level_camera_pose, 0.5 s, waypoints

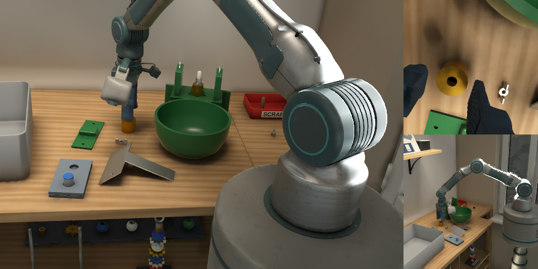R -145 676 1243, -1 100 0, -5 0 -100, 49. Base. Camera 741, 5 50 86, 100 -9 0
R464669561499600500495500400049 B500500500

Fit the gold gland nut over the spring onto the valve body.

R464677562499600500495500400049
